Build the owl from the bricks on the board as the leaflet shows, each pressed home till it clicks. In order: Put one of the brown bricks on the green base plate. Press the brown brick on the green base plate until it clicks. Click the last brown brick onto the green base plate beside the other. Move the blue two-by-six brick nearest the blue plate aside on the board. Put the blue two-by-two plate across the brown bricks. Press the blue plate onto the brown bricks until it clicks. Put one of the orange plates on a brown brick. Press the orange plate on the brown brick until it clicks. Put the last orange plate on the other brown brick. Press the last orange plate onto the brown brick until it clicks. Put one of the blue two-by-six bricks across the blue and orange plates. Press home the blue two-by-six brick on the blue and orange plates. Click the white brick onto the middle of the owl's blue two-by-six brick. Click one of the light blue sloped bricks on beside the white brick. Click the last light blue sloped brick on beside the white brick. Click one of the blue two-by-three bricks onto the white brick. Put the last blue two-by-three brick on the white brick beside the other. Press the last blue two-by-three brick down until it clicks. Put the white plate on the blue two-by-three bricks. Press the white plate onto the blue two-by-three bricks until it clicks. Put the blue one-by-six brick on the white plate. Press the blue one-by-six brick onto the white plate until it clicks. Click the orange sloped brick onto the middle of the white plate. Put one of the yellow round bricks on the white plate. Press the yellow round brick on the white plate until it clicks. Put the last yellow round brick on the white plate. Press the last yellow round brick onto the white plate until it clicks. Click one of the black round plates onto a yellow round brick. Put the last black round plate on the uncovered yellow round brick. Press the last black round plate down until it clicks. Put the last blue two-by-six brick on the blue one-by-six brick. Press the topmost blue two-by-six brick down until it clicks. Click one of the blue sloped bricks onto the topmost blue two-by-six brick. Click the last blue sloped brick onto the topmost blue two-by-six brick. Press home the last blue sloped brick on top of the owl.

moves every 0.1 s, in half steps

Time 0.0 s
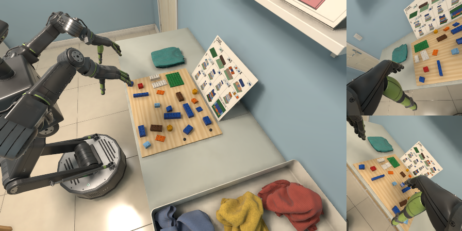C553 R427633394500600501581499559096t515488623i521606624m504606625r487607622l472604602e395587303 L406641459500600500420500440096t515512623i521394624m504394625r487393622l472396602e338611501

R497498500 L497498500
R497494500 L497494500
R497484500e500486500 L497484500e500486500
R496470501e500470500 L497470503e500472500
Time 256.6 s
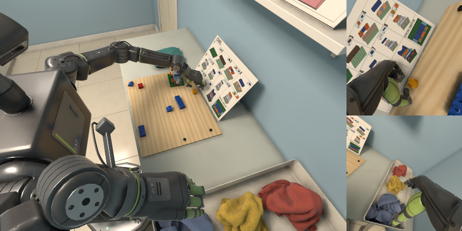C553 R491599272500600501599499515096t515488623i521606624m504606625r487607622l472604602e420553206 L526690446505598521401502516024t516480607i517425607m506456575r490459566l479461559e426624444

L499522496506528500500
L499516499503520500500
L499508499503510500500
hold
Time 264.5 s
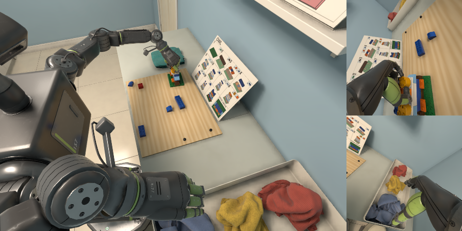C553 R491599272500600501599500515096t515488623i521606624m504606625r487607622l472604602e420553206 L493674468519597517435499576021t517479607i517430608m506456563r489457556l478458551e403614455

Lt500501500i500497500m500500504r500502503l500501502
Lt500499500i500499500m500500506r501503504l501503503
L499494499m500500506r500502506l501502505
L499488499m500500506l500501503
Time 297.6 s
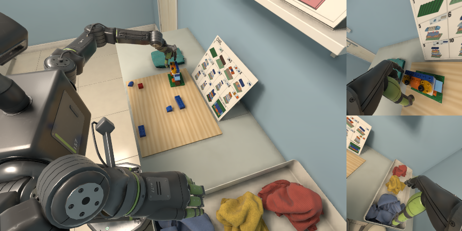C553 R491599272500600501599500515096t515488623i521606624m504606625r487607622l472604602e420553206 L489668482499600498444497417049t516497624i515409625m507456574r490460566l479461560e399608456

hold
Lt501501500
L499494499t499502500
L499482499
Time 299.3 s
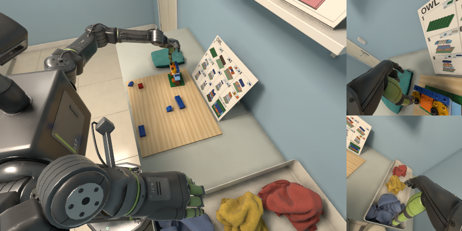C553 R491599272500600501599499515096t515488623i521606624m504606625r487607622l472604602e420553206 L495661490509598515444517419050t515498624i515409625m507456574r490460566l479461560e401608456

L499510501
L499510499500502500500
L499512499
L499514499
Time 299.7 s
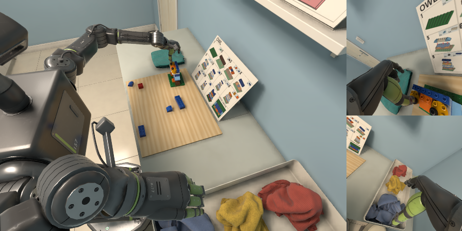C553 R491599272500600501599499515096t515488623i521606624m504606625r487607622l472604602e420553206 L495664491510598514444517419050t515498624i515409625m507456574r490460566l479461560e401609456

L497514497
L499518499
Lt500501501
hold
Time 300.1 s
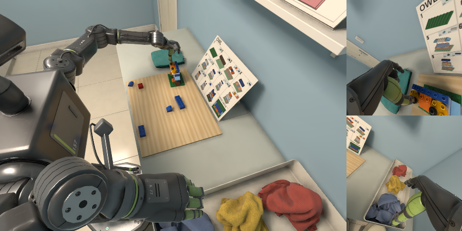C553 R491599272501600501599499515096t515488623i521606624m504606625r487607622l472604602e420553206 L495664491510599513444517419048t514496624i515409625m507456574r490460566l479461560e401609456

L499514499
L497510500t501502500
L499504501t501503500
L500498500t501504500
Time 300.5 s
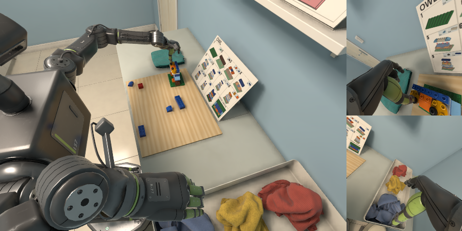C553 R491599272500600501599499515096t515488623i521606624m504606625r487607622l472604602e420553206 L495664491509599513444516419048t515496625i515409625m507456574r490460566l479461560e401609456

L499488499
L499480499t501503500
L499482499t500500499
L497492497501500499500
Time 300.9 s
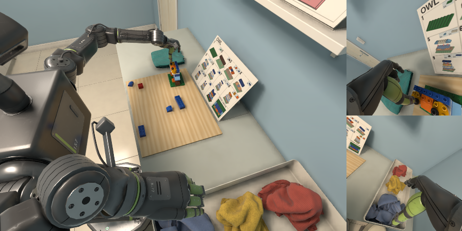C553 R491599272500600501599500515096t515488623i521606624m504606625r487607622l472604602e420553206 L495662491509599514444517419051t516499624i515409625m507456574r490460566l479461560e401609456

Lt499499500
hold
L499496499
L499490499
L499482499
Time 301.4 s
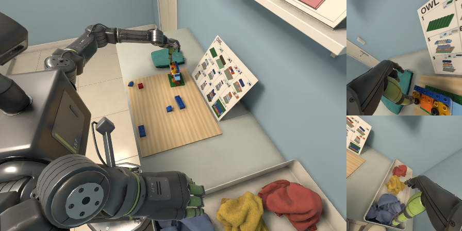C553 R491599272500600501599500515096t515488623i521606624m504606625r487607622l472604602e420553206 L495661491510598515444518419050t515498625i515409625m507456574r490460566l479461560e400609456

L499476499
L499472499
L499474499
L497480497
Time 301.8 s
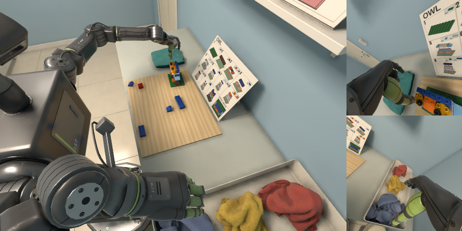C553 R491599272500600501599500515096t515488623i521606624m504606625r487607622l472604602e420553206 L495656491510598515444518419050t515498625i515409625m507456574r490460566l479461560e400608456

L497488497
hold
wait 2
Li500499500m499500501
Lt500503500i502495500m499499512
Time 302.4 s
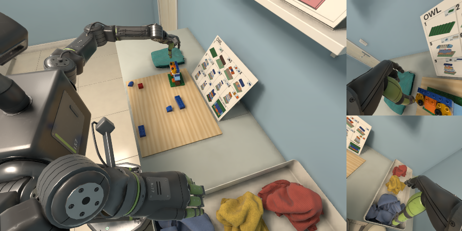C553 R491599272500600501599500515096t515488623i521606624m504606625r487607622l472604602e420553206 L495655491510598515444518419050t515498625i515409625m507456574r490460566l479461560e400607456

Lt500508500i505492501m498490532
Lt500512499i506491500m499461546
Lt500510498i506491498m501441536
Lm502457516
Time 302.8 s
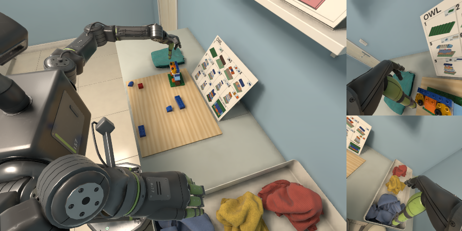C553 R491599272500600501599500515096t515488623i521606624m504606625r487607622l472604602e420553206 L495655491510598515444517419085t515510624i521400626m505421624r490460566l479461560e400607456

Lm502476501
Lm500490500
Lm500493500
hold
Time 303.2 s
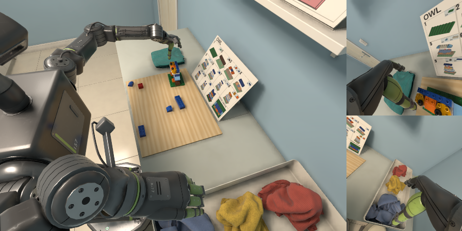C553 R491599272500600501599500515096t515488623i521606624m504606625r487607622l472604602e420553206 L495655491510598515444517419096t515512623i523399626m506394625r490460566l479461560e400607456

hold
hold
L500492486500504500500t500490502i501503500m500506500
L502490468499508501500t500482502i501509500m500512500
L504496446497514503500m500512500
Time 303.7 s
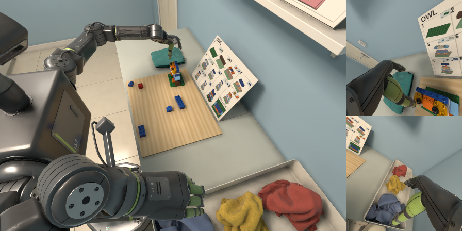C553 R491599272500600501599500515096t515488623i521606624m504606625r487607622l472604602e420553206 L495655489510599514442517420091t515506624i523402627m506397625r490460566l479461560e399607456

L506506428496518504500t500489500i500504498m500512500
L505514412496520504500t500489500i500506499m500512500
L506520403496522504500t500488500i500510500m500512500
L509528400496522504500t500496500i500511500m500512500e510502499
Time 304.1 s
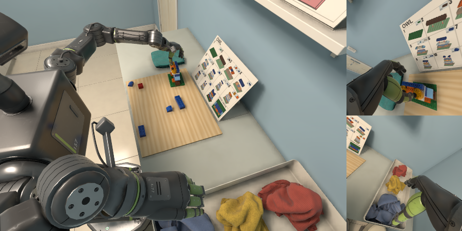C553 R491599272500600501599500515096t515488623i521606624m504606625r487607622l472604602e420553206 L497657472509599510431513429061t515489625i524412626m506414625r490460566l479461560e399608456

L509532400496520504500t500498500i500511500m500505500
L509534403496520504500t500498500i500504500m500505500
L506542403496520504500i500503500
L506546405496520504500t500501500m500501500
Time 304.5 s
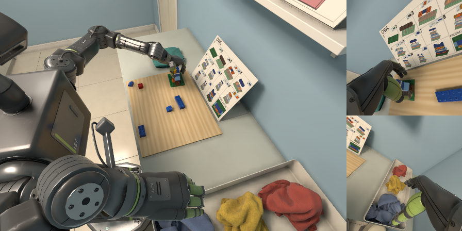C553 R491599272500600501599500515096t515488623i521606624m504606625r487607622l472604602e420553206 L499665450507600506420509440046t515484625i524423626m506423625r490460566l479461560e404611455

L507550410496522504500t501496499i500504499m500503499r500500499l500500499
L507554418497520506500t500498500i500501500m501500500r499500500l501500500
L506558428497520506500m501500500r499500500l500500501
L504558446497520506500m500499500r500500501l500500501e526520489
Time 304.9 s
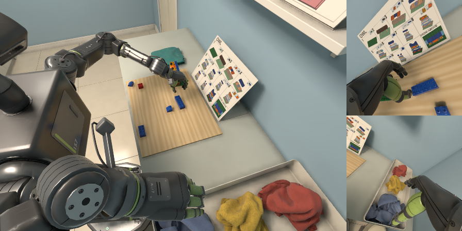C553 R491599272500600501599500515096t515488623i521606624m504606625r487607622l472604602e420553206 L501679429503600502411503455042t515482625i524424626m507425625r490460566l479461559e410617452

L502552465497520506500r501500500
L500540480497516503500
L499528490499510501500
L499514496
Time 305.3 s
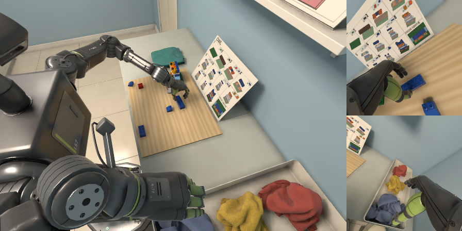C553 R491599272500600501599499515096t515488623i521606624m504606625r487607622l472604602e420553206 L501689424500600501406500466042t515482625i524424626m506424625r490460566l479461560e413620451

L500502500500502500500
hold
L497496500
L497498500
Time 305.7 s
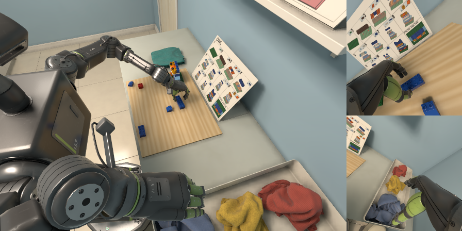C553 R491599272500600501599500515096t515488623i521606624m504606625r487607622l472604602e420553206 L502689424500600500406500467042t515482625i524424626m506424625r491460566l479461560e413620451

L494508503
L493518504499498499500
L494522503
L497522500
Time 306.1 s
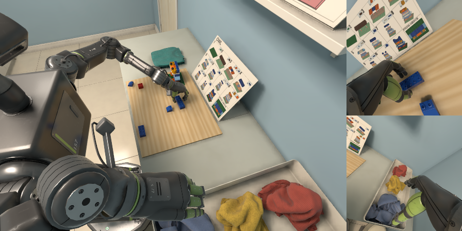C553 R491599272500600501599500515096t515488623i521606624m504606625r487607622l472604602e420553206 L501693425500600500406500466042t515482625i524424626m506424625r491460566l479461560e413621451

L500516500
L499510499
hold
L499500499
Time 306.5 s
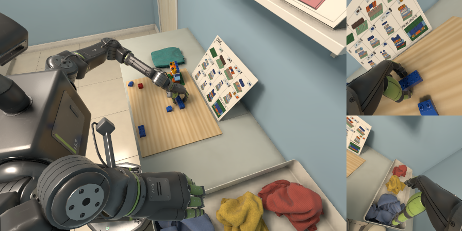C553 R491599272500600501599500515096t515488623i521606624m504606625r487607622l472604602e420553206 L501696425500600500406500466042t515482625i524424626m506424625r491460566l479461560e413623450

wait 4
L497498500
hold
hold
L499498501
hold
hold
Lt500494500i500506500m500504501
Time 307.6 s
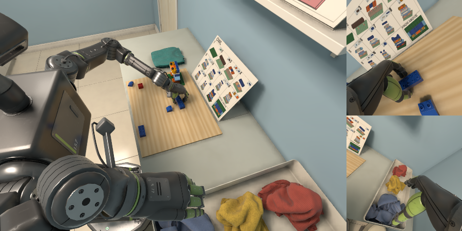C553 R491599272500600501599500515096t515488623i521606624m504606625r487607622l472604602e420553206 L501696425500600500406500466042t515482625i524424626m506424625r491460566l479461560e413623450

hold
Lt500494500i500506500m500505500
Lt500495500i500506500m500506500
Lt500495500i500506500m500506500
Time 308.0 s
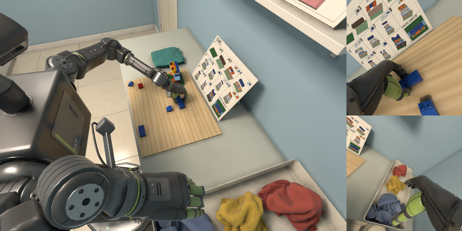C553 R491599272500600501599500515096t515488623i521606624m504606625r487607622l472604602e420553206 L501696425500600500406500466030t515476625i524431626m506430626r491460566l479461560e413623450

Lt500499500i500501500m500506500
Lt501491498i499504499m500503499l500500499
Lt502478493i499510497m500508496r500500497l500500498
Lt503467488i498516495m499513494l501500497
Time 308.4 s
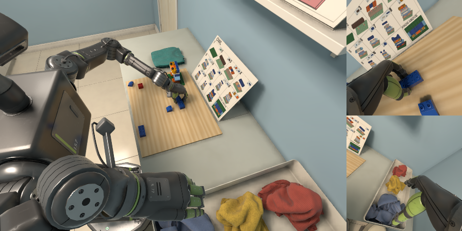C553 R491599272500600501599500515096t515488623i521606624m504606625r487607622l472604602e420553206 L501696425500600500406500466027t515474625i524433626m507432626r491460565l479461559e413623450

Lt503466487i498517494m499515493r500500497
L497488500i497519494m499516493r500500497l501499497
L497474500t504467487
L499456504i498518494r499500497l500500498
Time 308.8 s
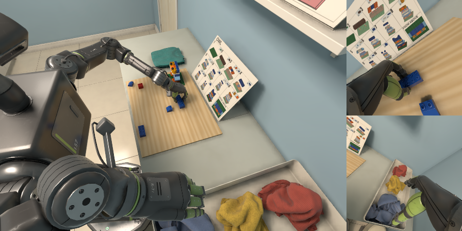C553 R491599272500600501599500515096t515488623i521606624m504606625r487607622l472604602e420553206 L501694425500600500406500466025t514473625i523433626m506433625r491460561l479460555e412622451

L497438514500502500500r499500497l500500498
L495424530500504500500
L493420545500506500500r500499497l500499498
L493420562500506500500
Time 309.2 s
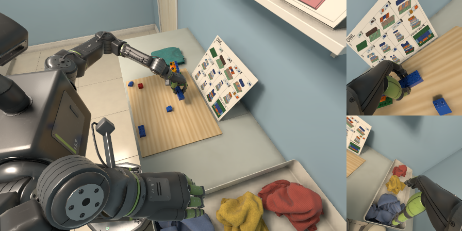C553 R491599272500600501599500515096t515488623i521606624m504606625r487607622l472604602e420553206 L500679431500600500405500468025t514473625i525433626m507432625r490460558l479460553e408615454

L493424571500506500500
L493430576500508500500r500499499l500499499
L491436583500508500500
L490442587500506500500
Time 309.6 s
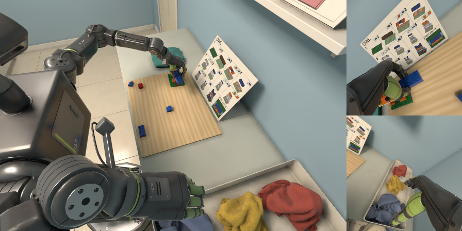C553 R491599272500600501599500515096t515488623i521606624m504606625r487607622l472604602e420553206 L499663448500600500404500473025t514473625i525433626m507432625r490459557l478459552e400608456

L490450590500506500500t505467487r500499499l500500499
L491462592501506499500
L490480590501508499500
L491500578501508501500e506494500
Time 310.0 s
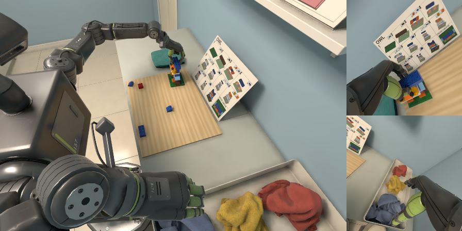C553 R491599272500600501599499515096t515488623i521606624m504606625r487607622l472604602e420553206 L497656466501600500403500477025t515473625i525433626m507433625r490458556l478459551e398606456

L495522558501506501500
L498530535501504499500
L497530514
L497520503
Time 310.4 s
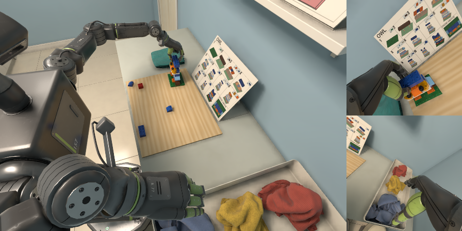C553 R491599272500600501599500515096t515488623i521606624m504606625r487607622l472604602e420553206 L496662478500600500402500481025t515473625i525433626m507433625r490458556l478459551e399606456

hold
L497500497500502500500
hold
hold
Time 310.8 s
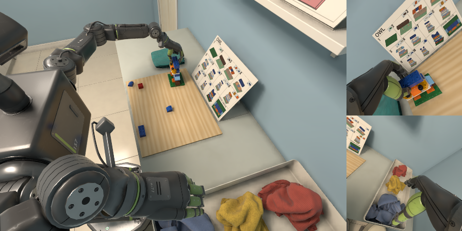C553 R491599272500600501599500515096t515488623i521606624m504606625r487607622l472604602e420553206 L496663478500600500402500482025t515473625i525433626m507433625r490458556l478459551e399607456

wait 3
L499496496
hold
hold
L499496499
hold
hold
L499500499500498500500
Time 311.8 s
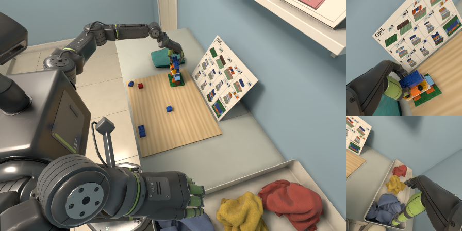C553 R491599272500600501599500515096t515488623i521606624m504606625r487607622l472604602e420553206 L496663478500600500402500482025t515473625i525433626m507433625r490458556l478459551e399607456

L499504499499496499500
L499506499499496499500
L499506499
L499506499
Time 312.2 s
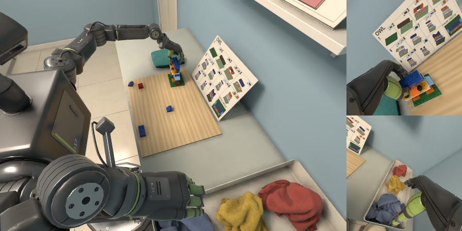C553 R491599272500600501599500515096t515488623i521606624m504606625r487607622l472604602e420553206 L496665478501600499402501480025t515473625i525433626m507433625r490458556l478459551e399607456

L499504499
hold
hold
hold
L497498497497500500500
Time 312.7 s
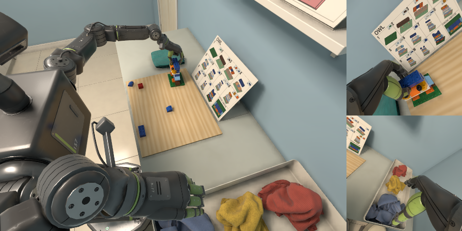C553 R491599272500600501599500515096t515488623i521606624m504606625r487607622l472604602e420553206 L496666478501600499402501480025t515473625i525433626m507433625r490458556l478459551e400607456

L496500496
Lt506466487i497519494r499499500
L497498497
L499500499
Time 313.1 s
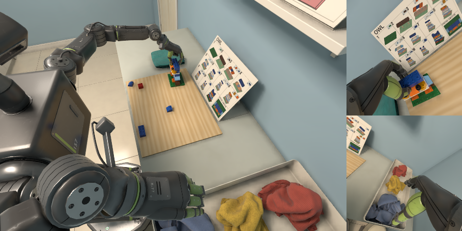C553 R491599272500600501599500515096t515488623i521606624m504606625r487607622l472604602e420553206 L496666477501600498402500480025t516473625i524433626m506433625r490457556l478459551e399607456

L499502499
L499504499
L499506499
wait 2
L499502499
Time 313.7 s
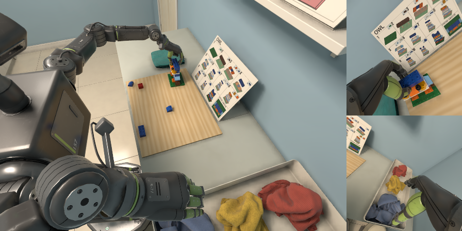C553 R491599272500600501599499515096t515488623i521606624m504606625r487607622l472604602e420553206 L496666477501600498402501480025t516473625i524433626m506433625r489457556l478459551e399608456

L499498499
hold
L499496499t504466486m499515494
hold
hold
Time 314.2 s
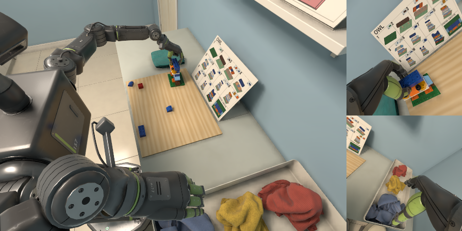C553 R491599272500600501599500515096t515488623i521606624m504606625r487607622l472604602e420553206 L496666477501600498402500480025t516473625i524433626m506433625r489457556l478459551e399607456

L499496499500502500500
L499496499500506500500
L499496499
hold
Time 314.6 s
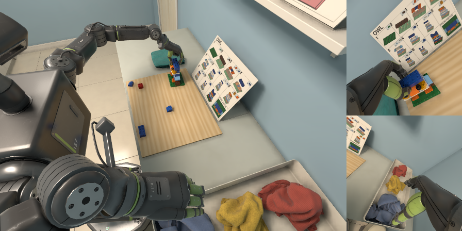C553 R491599272500600501599500515096t515488623i521606624m504606625r487607622l472604602e420553206 L496666478501600497402500483025t516473625i524433626m506433625r489457556l478459551e400608456

L497500500t503467487
L497502500
L499502499
L499504499
hold
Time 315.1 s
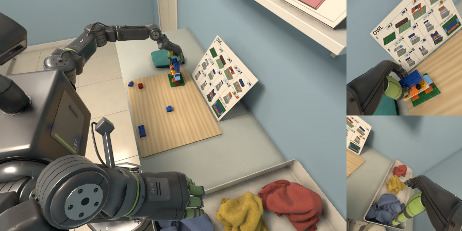C553 R491599272500600501599499515096t515488623i521606624m504606625r487607622l472604602e420553206 L496666478501600498402501482025t516473625i524433626m506433625r489457556l478459551e400608456

hold
L500498500
hold
hold
hold
L499498499
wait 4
Lt501482495i498510497m500508498
L499500499t500501500i500501500m500501500
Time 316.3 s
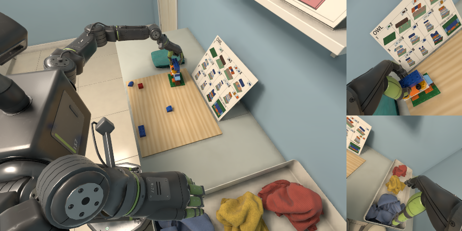C553 R491599272500600501599499515096t515488623i521606624m504606625r487607622l472604602e420553206 L496666478501600497402500483026t516474625i524433626m507432625r489457556l478459551e400608456

L497502497t500502500i500498500m500498500
Lt500503500i500496500m500496500
Lt500508500i500492500m500491500r500501502l500501501
L499498499t500507500m500492500r500500504l501503503
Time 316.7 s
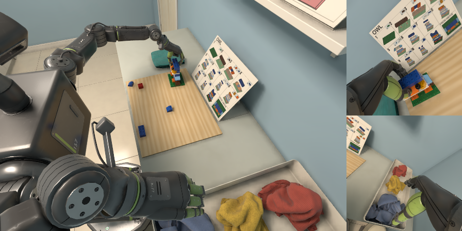C553 R491599272500600501599500515096t515488623i521606624m504606625r487607622l472604602e420553206 L496667478500600497402500483039t516480625i524426626m507425626r490458557l478459551e400608456

Lt500504500i500497500m500497500r500501503l501502505
Lm500501500r500502506
L499490499t499499500
L499480499r500501505l501500502
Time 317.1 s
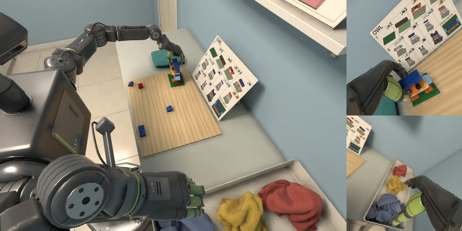C553 R491599272500600501599500515096t515488623i521606624m504606625r487607622l472604602e420553206 L496666478501600497402500483042t515482625i524425626m507425625r490460563l478461556e400608456

L499470499r500500502
L500468497r500500502l500500502
L510474499501500501500l500500502
L524482499503500500500
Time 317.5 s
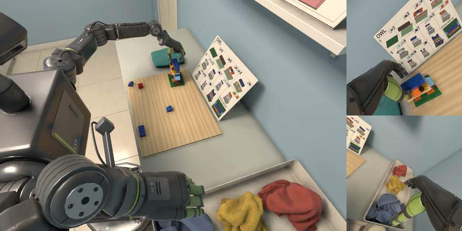C553 R491599272500600501599499515096t515488623i521606624m504606625r487607622l472604602e420553206 L498660478500600498402500483041t515481625i524425626m507425625r490460566l478461559e400607456

L531490498503498500500
L531498498503498500500
L521498499
L507498499503500500500
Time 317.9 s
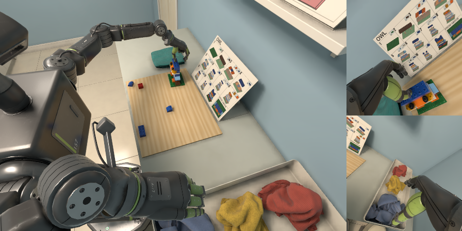C553 R491599272500600501599500515096t515488623i521606624m504606625r487607622l472604602e420553206 L503660478500600500402500482041t515481625i524425626m507425625r490460566l478461559e407608455

hold
hold
hold
hold
hold
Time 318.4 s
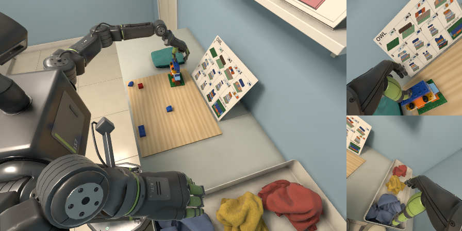C553 R491599272500600501599500515096t515488623i521606624m504606625r487607622l472604602e420553206 L503660478500600500402500482041t515481625i524425626m507425625r490460566l478461559e407608455

L499498499
hold
hold
L499508499
L499518499
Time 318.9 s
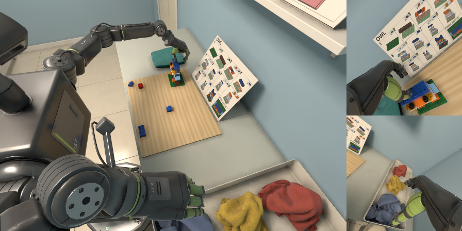C553 R491599272500600501599500515096t515488623i521606624m504606625r487607622l472604602e420553206 L503661478500600500402500482041t515481625i524425626m507425625r490460566l478461559e407609455

L499520499
L497520500
L497528500
L497536500t501499500
